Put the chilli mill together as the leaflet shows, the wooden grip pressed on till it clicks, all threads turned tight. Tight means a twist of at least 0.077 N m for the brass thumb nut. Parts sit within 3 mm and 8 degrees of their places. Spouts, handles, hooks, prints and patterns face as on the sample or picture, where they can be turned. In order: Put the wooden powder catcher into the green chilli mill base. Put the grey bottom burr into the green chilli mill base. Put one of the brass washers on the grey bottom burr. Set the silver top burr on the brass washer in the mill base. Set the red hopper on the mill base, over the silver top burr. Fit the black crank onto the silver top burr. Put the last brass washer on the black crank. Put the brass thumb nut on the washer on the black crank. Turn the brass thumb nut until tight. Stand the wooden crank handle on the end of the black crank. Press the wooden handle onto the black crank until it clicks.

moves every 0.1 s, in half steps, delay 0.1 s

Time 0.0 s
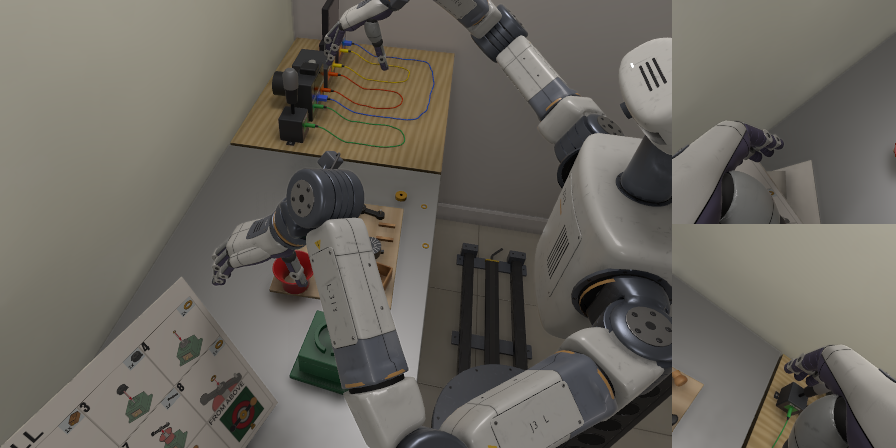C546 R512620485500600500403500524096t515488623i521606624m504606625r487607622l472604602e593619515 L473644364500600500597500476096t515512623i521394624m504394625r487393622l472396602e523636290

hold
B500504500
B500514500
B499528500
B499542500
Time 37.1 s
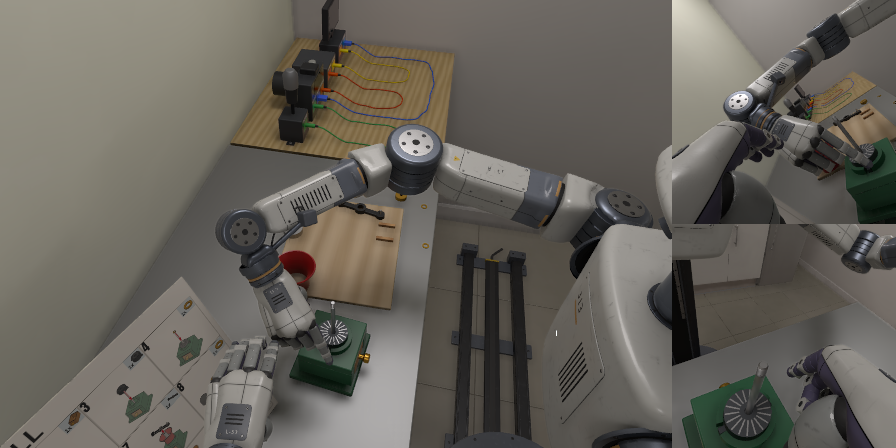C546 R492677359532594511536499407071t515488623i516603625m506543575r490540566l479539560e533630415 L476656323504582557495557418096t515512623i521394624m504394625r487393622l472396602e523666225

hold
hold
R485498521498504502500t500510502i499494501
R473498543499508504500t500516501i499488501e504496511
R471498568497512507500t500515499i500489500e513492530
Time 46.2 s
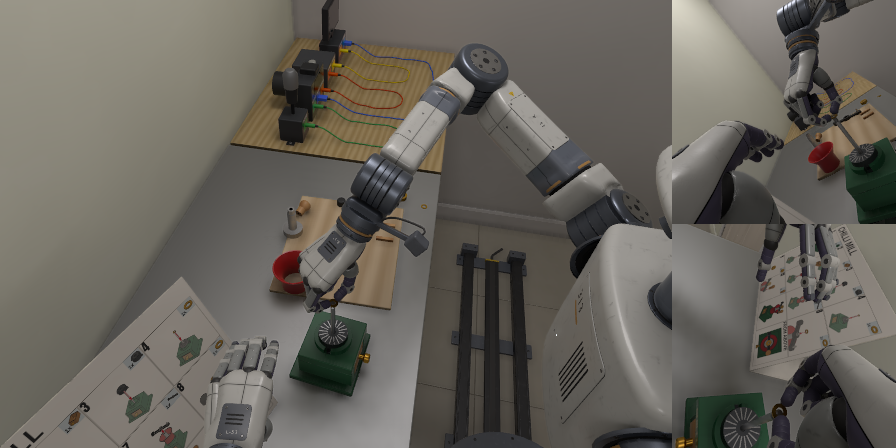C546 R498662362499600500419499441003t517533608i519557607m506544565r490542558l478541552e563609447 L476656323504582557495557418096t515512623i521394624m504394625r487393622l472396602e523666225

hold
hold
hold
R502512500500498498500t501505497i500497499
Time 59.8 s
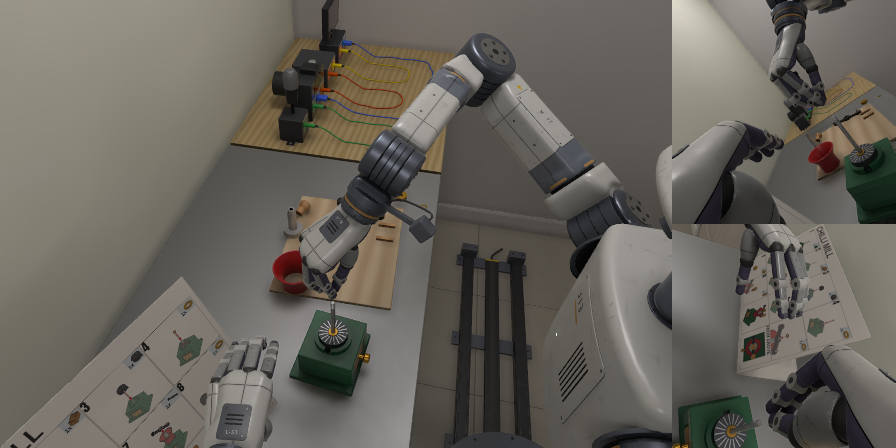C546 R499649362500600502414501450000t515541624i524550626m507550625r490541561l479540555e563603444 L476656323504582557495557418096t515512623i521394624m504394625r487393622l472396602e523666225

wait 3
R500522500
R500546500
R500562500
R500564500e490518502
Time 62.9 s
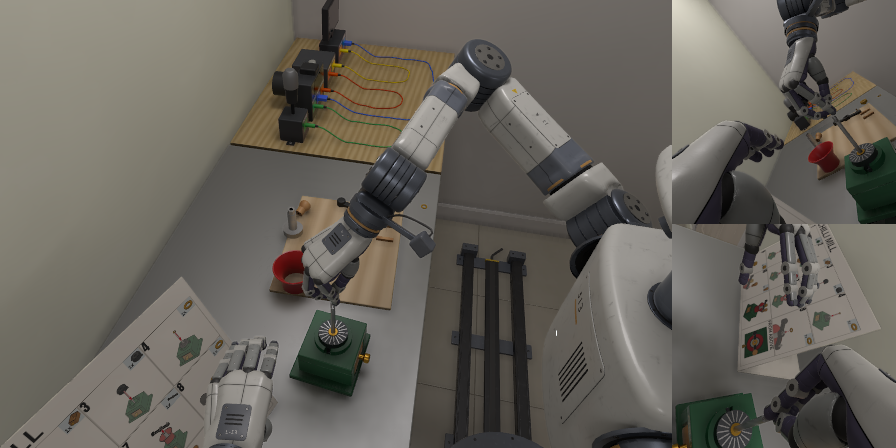C546 R498655363496600502414498449000t513541621i526550625m504556625r490541559l478541552e565606447 L476656323504582557495557418096t515512623i521394624m504394625r487393622l472396602e523666225

R476514585500492498500i501516500m501513501r500500503e531538541
R468524601500490498500t500494501i499507499r500500502l500500502e534546543
R465534607500490498500t501499501i498503500m501500500e533550541
R467538605500490498500i497500500r500500502e530548535
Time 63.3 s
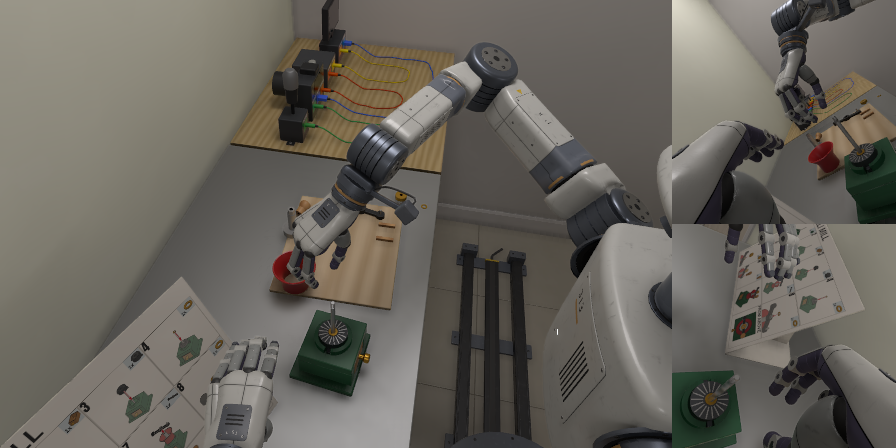C546 R494658378497600501416498445035t513522623i528571626m505572626r490540563l478540556e570612454 L476656323504582557495557418096t515512623i521394624m504394625r487393622l472396602e523666225

R469542607500490498500r500500502l501500501e527546530
R469542605500488500500t501501500m500499499l501500501e522544523
R469544605500488500500e517538517
R467544605500490498500l500499501
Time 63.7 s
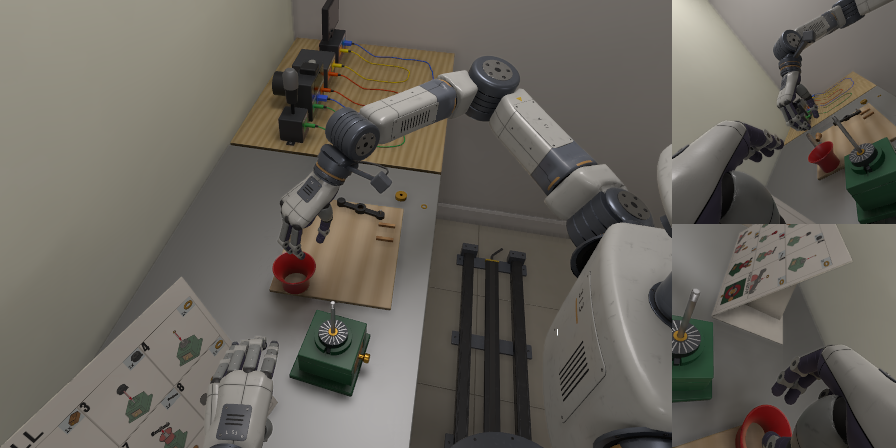C546 R486667403498600500421499438034t514522624i525571626m506571626r490540566l479540559e576624461 L476656323504582557495557418096t515512623i521394624m504394625r487393622l472396602e523666225

R469542603500490498500i499499500m500499500
R469542605502488500500
R469540607502488500500t500501500
R469536605500490500500
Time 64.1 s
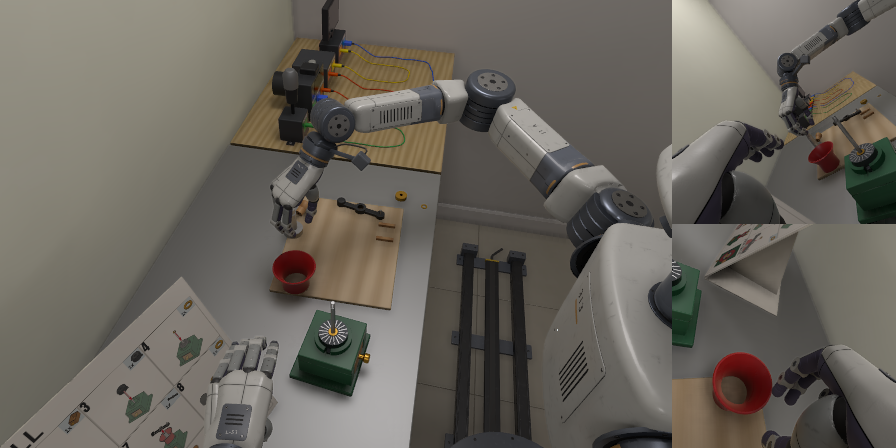C546 R480676425499600500426499432033t515522624i524570626m506570625r490540566l478539560e575631461 L476656323504582557495557418096t515512623i521394624m504394625r487393622l472396602e523666225

R475528591500492500500e474518490
R480520572502492500500e476510488
R489508540e480502491
R496504515
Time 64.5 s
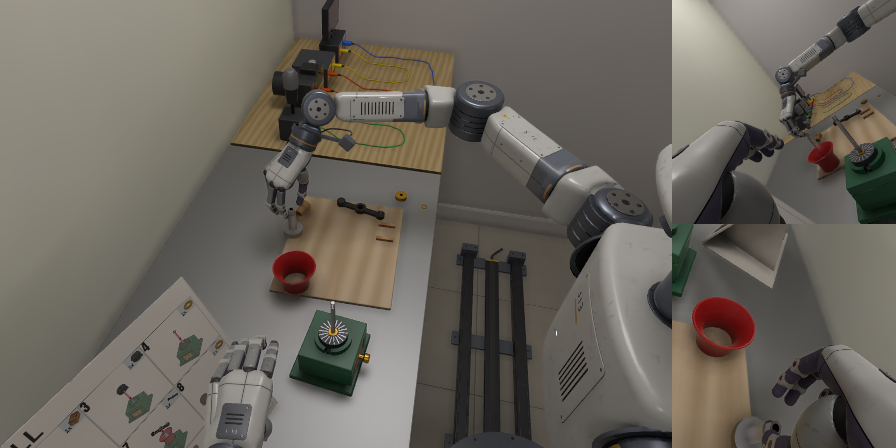C546 R476681441500600500430500428032t515523624i524570626m506570625r490540566l478539560e571634460 L476656323504582557495557418096t515512623i521394624m504394625r487393622l472396602e523666225

R500500502500500500500
hold
hold
R500516498
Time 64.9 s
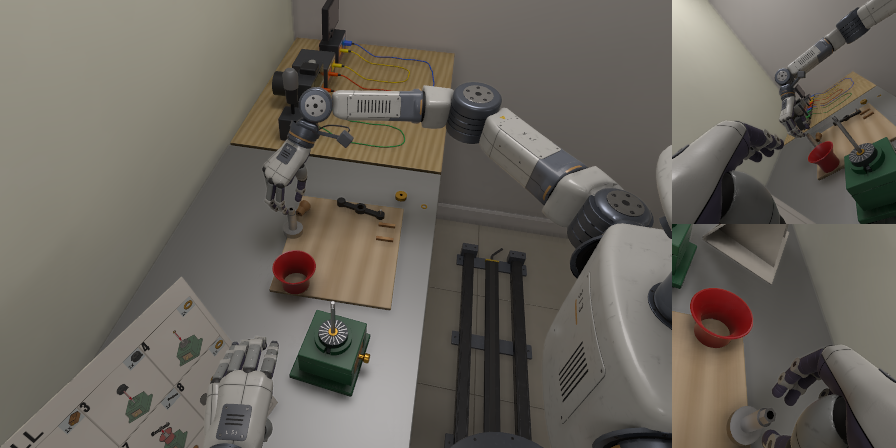C546 R475681443500600500431500428032t515523624i524570626m506570625r490540566l478539560e570634459 L476656323504582557495557418096t515512623i521394624m504394625r487393622l472396602e523666225

R502532498
R504538497
R502530500
R500524500
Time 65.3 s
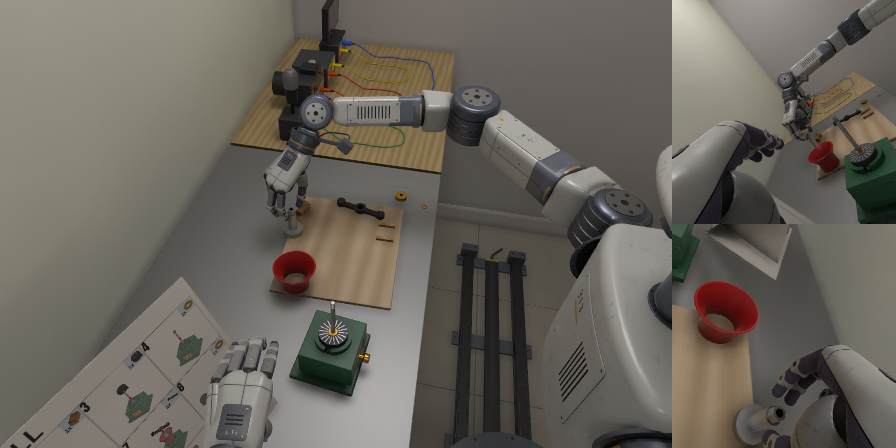C546 R475687443500600500431500428032t515523624i524570626m506570625r490540566l478539560e571637460 L476656323504582557495557418096t515512623i521394624m504394625r487393622l472396602e523666225

R500522500t500504500i500493499m500495500
R500514498
R500508500i500494500m500495500
R500502500t500503500i500496500m500495500
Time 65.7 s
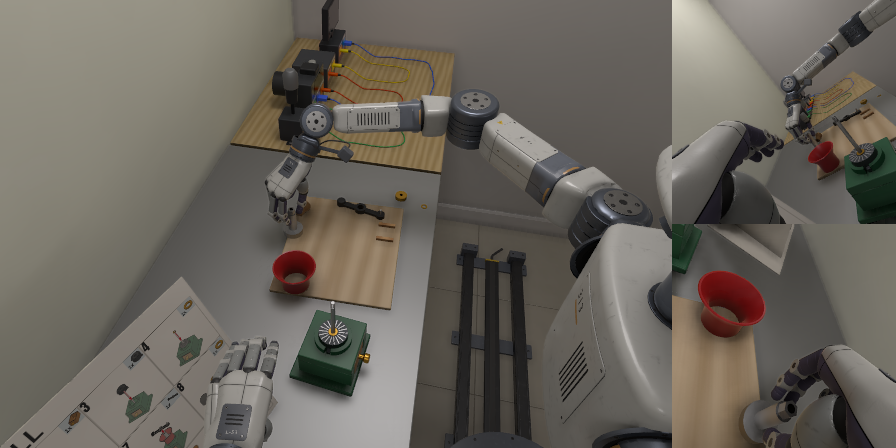C546 R475690442500600500431500428024t515526624i524565625m506566625r490540566l478539560e571639460 L476656323504582557495557418096t515512623i521394624m504394625r487393622l472396602e523666225

Rt500503500i500496500m500495500
Rt500503500i500495500m500495500
Rt500504500i500495500m500495500
R500498500i499500500m501500500
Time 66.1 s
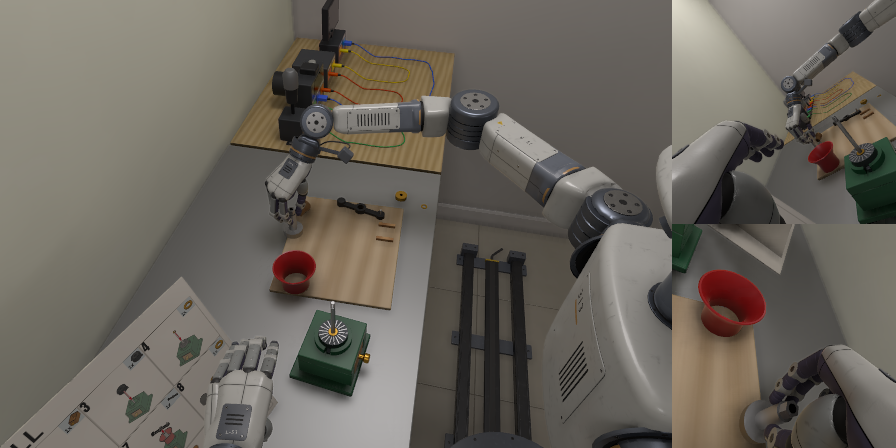C546 R475690442500600500431500428015t515529624i524559626m506560626r490540566l478539560e571639460 L476656323504582557495557418096t515512623i521394624m504394625r487393622l472396602e523666225

R500494500t500504499i499497499m500497499
R500484500t502517495i498491497m500491496r500500497l501501498
R500478500t503528489i498484494m499485492
R500480500t504531486i497484493m499484491r500500497l501500497
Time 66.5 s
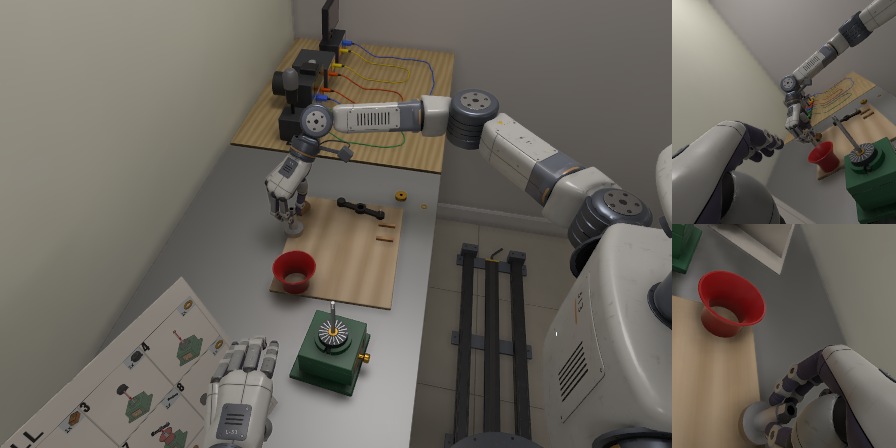C546 R475689443500600500431500428011t515532624i523558625m506559626r490540565l479539558e571638460 L476657323504582557495557418096t515512623i521394624m504394625r487393622l472396602e523666225

Rt504532486i497483493m499483491r500500497l501500497
R500492500r500500497
Rr500500497l500500498
Ri494486494m495482491r500500497l500500498
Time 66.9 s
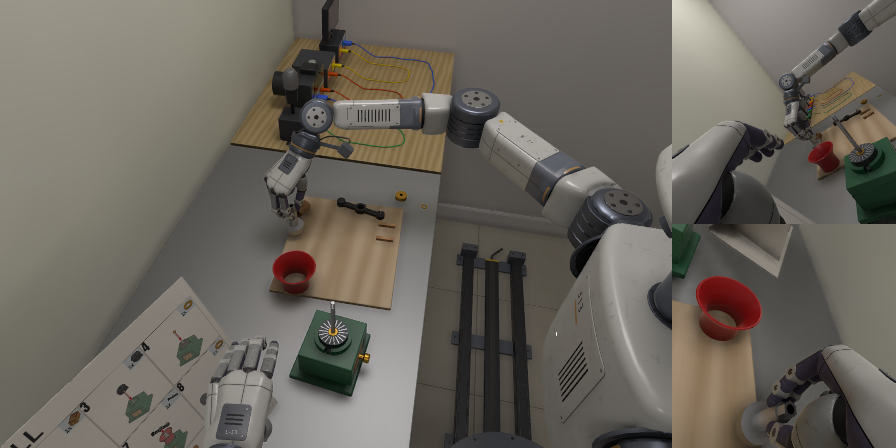C546 R475687443500600500431500428009t514532624i526555625m510559625r490540562l479539555e571638460 L476656323504582557495557418096t515512623i521394624m504394625r487393622l472396602e523666225

Rt508532486i494488495l500500498
R502496498t509532485m494482490r500501497l500501498
R504486487500502500500
R510474474500506500500t509532485i497485493l500501499
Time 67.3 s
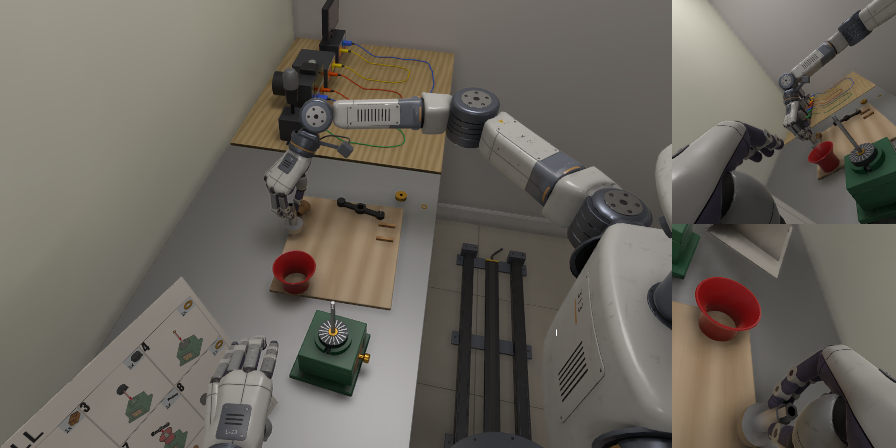C546 R475687442500600500431500428009t513533624i523556626m506558625r490541558l479540553e571637460 L476656323504582557495557418096t515512623i521394624m504394625r487393622l472396602e523666225

R518458450500512500500t507530486i497483492m501484492r499501499l500501499e526472512
R525448431500518500500i497480491m502487494e533460513
R527438418500520502500
R528438412500520502500t502529487r500501499l500501499
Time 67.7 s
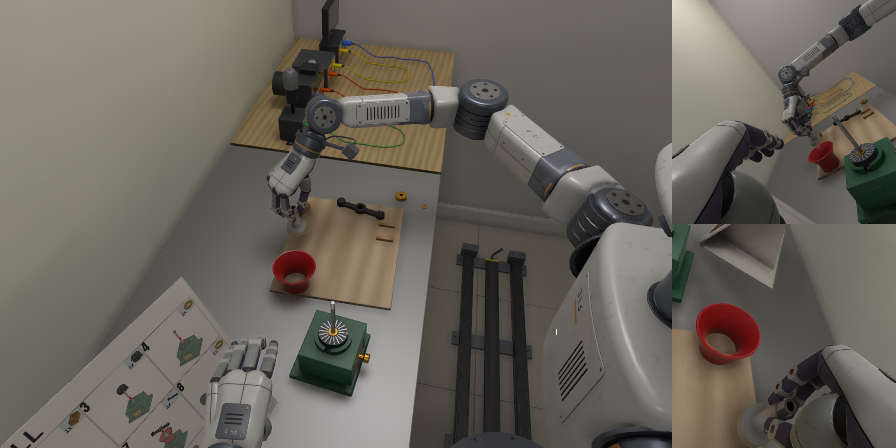C546 R479679431500600500424500435007t518534623i528557626m505555624r490542557l478541552e577630462 L476657323504582557495557418096t515512623i521394624m504394625r487393622l472396602e523666225

R526438412500520500500
R526440414500520500500t505529487i488479491m500489495r500501499
R526438414498522500500
R526438412498522500500t506528487i488478490e496452487
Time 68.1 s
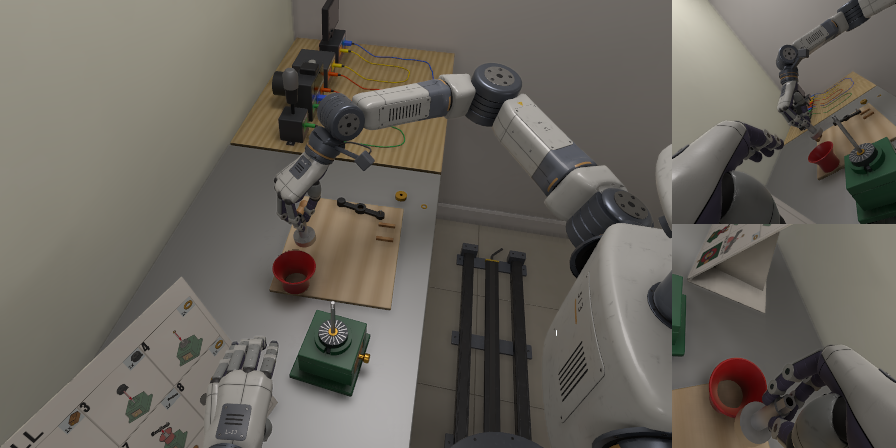C546 R484666414499600501416499446002t514538623i530557626m505553624r490543556l478542551e579623462 L476657323504582557495557418096t515512623i521394624m504394625r487393622l472396602e523666225

R525438411498522500500i489476488e488446480
R525442411500520500500e484446476
R527444408500520500500e479446469
R525446409500522500500i492474489m501492495
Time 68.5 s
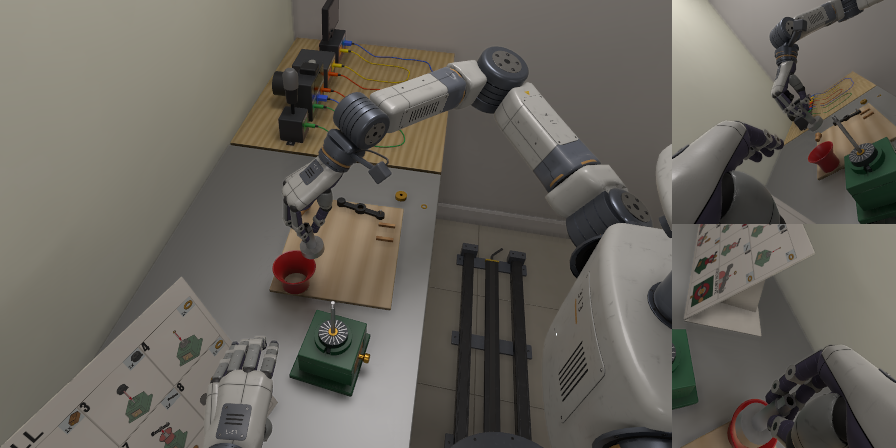C546 R490654395498600501409499460003t517537623i526560627m504550624r490543556l478542551e576612457 L476656323504582557495557418096t515512623i521394624m504394625r487393622l472396602e523666225

R527450406500522500500
R526456402500522500500i492471486m501494496
R526470404500520500500t503527487i490470485e466442445
R525482409500520500500i491472486e468444441
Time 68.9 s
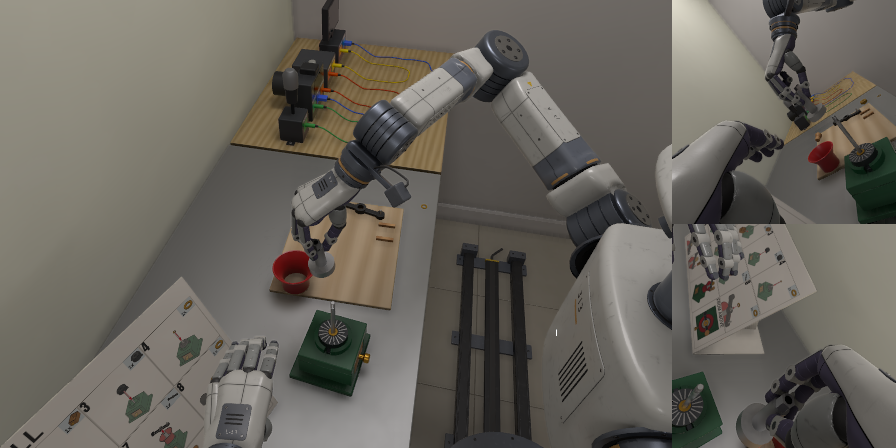C546 R495645376498600501403498474003t518537623i527561627m505550623r490543556l478542551e569600447 L476656323504582557495557418096t515512623i521394624m504394625r487393622l472396602e523666225

R521496430500516500500i492473487m500494497
R514506451498510500500
R506506477
hold
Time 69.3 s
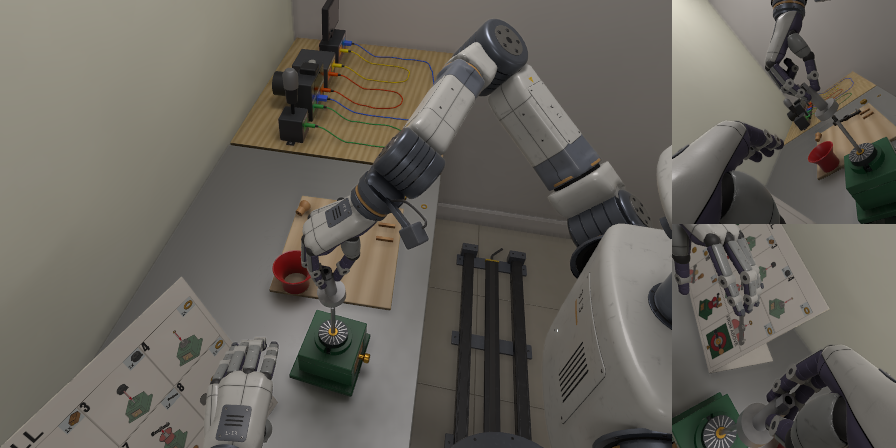C546 R498645362498600501401498484003t518537623i526561627m505550623r490543556l478542551e564595439 L476657323504582557495557418096t515512623i521394624m504394625r487393622l472396602e523666225

R500498502500500500500t502527487i493472487m501495498
hold
hold
R502498502497492505500t500527487m501497498
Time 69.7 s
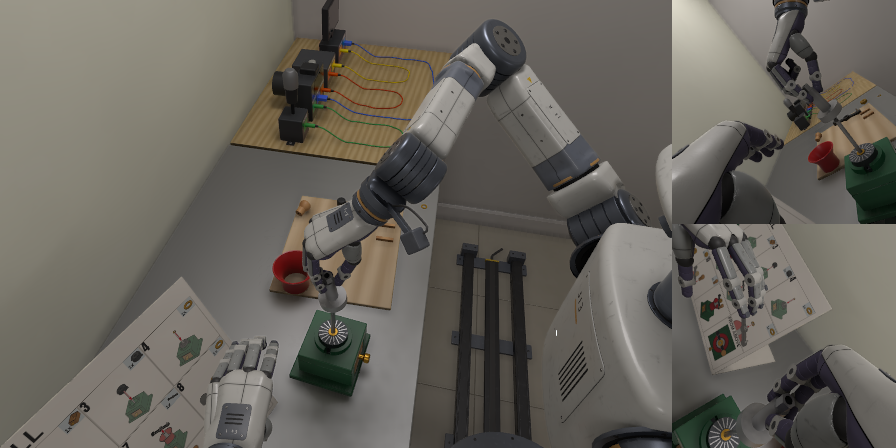C546 R499645362498600501401498484003t519537623i525562627m505549623r490543556l478542551e564595439 L476656323504582557495557418096t515512623i521394624m504394625r487393622l472396602e523666225

R505498503493482509500
R507496507490474512500t497527488m501499500
R509496507488470512500
R507496505488472512500
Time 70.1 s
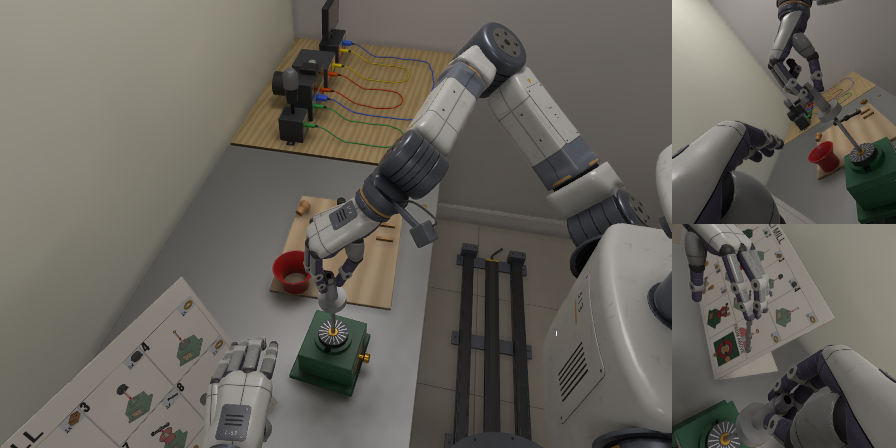C546 R499645363493600496404492473003t520537623i525563627m505548623r490543556l478542551e567599444 L476656323504582557495557418096t515512623i521394624m504394625r487393622l472396602e523666225

R505496503489478510500
R502496502493488505500t496527487m501500500
hold
R502498500
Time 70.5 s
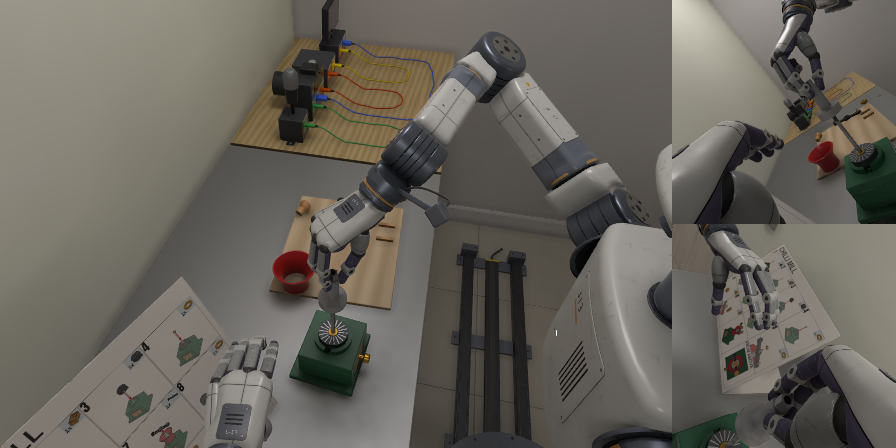C546 R500645363487598488410483460003t520537623i525563627m505548623r490543556l478542551e570605451 L476656323504582557495557418096t515512623i521394624m504394625r487393622l472396602e523666225

Rt495527487i493470486m501500500
hold
hold
R500500502504496499500t498526488i490470486m500497499
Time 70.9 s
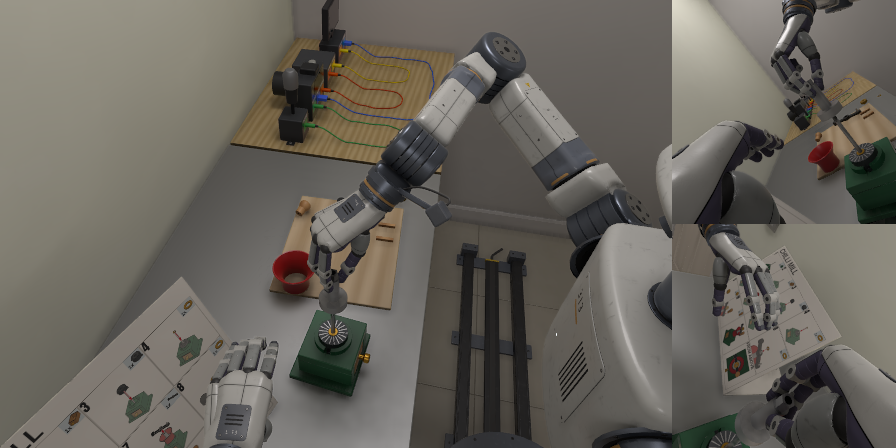C546 R500645363487598488410483459003t516538623i528561627m506551624r490543556l478542551e571606451 L476656323504582557495557418096t515512623i521394624m504394625r487393622l472396602e523666225

R498502502508492501500e499492496
R498506500
R500510500t500525488i490470485m501495497
R502514500
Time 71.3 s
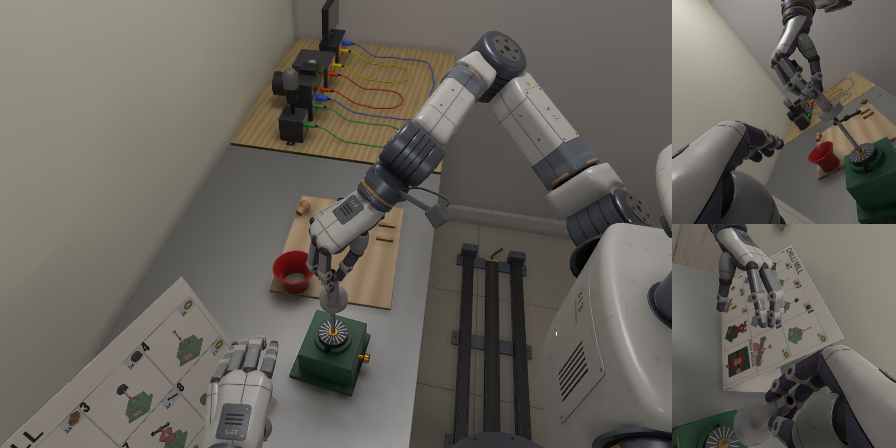C546 R500646364488599491412485456003t514538623i528560627m505552625r490543556l478542551e570605451 L476656323504582557495557418096t515512623i521394624m504394625r487393622l472396602e523666225

R502512502
R500512500
R500512500t501525488m500496498
hold
